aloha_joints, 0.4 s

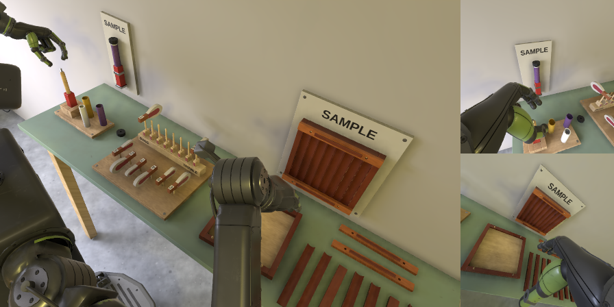R joints 114 76 -73 117 -91 95 -140, 402 -334 258, 1 -1 -100, 100 0 1, 96, tips 15 -12 123, 21 106 124, 4 106 125, -13 107 122, -28 104 102. L joints 121 109 -80 98 109 -85 21, 317 521 240, 19 -52 -83, -96 -29 -4, 38, tips 15 -20 124, 23 -74 126, 6 -73 125, -10 -41 66, -21 -39 59. Torso joints 308. Base. Camera 83 -521 772, 53 49 -70, 74 -67 9
[2.104, 1.910, -1.392, 1.704, 1.897, -1.487, 0.362, 0.40, 0.015, -0.020, 0.124, 0.023, -0.074, 0.126, 0.006, -0.073, 0.125, -0.010, -0.041, 0.066, -0.021, -0.039, 0.059, 1.991, 1.326, -1.276, 2.036, -1.591, 1.662, -2.445, 1.00, 0.015, -0.012, 0.123, 0.021, 0.106, 0.124, 0.004, 0.106, 0.125, -0.013, 0.107, 0.122, -0.028, 0.104, 0.102, 0.308, 0.000, 0.000, 0.000]

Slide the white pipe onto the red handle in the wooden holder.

[1.989, 1.904, -1.413, 2.147, 1.592, -1.434, 0.576, 0.41, 0.015, -0.020, 0.124, 0.023, -0.074, 0.126, 0.006, -0.074, 0.125, -0.010, -0.040, 0.065, -0.021, -0.039, 0.059, 1.990, 1.327, -1.277, 2.037, -1.591, 1.660, -2.444, 1.00, 0.015, -0.012, 0.123, 0.021, 0.106, 0.124, 0.004, 0.106, 0.125, -0.013, 0.107, 0.122, -0.028, 0.104, 0.102, 0.308, 0.000, 0.000, 0.000]
